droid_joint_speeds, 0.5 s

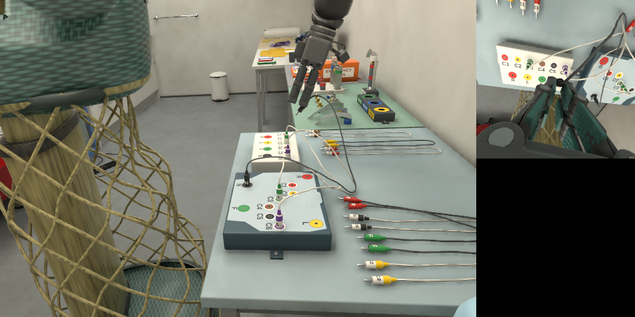R joints 116 26 36 116 -58 -52 79, 552 -114 197, -34 0 -94, -32 -94 12, 11. Torso joints 823. Base. Camera 290 -896 424, 10 90 -43, 99 -15 -7

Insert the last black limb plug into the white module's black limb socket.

[0.28, -0.46, -0.35, 0.59, -1.17, 0.68, 1.58, 0.95, 0.000, 0.000, 0.000, 0.000]
